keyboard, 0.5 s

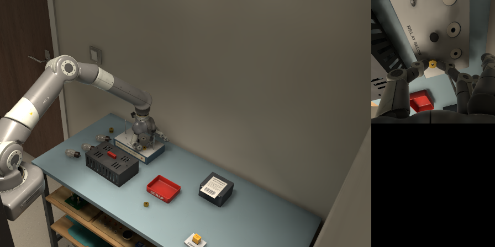R -96 1196 1455, 6 100 4, 82 -7 57, 17, tips 0 -22 175, 30 115 164, 0 18 177, -30 115 165. Base. Camera 1272, 5 58 81, 100 -9 0

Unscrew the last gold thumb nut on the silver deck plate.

> a1 q54 x15 index 0 -10 6 ring 0 -13 7
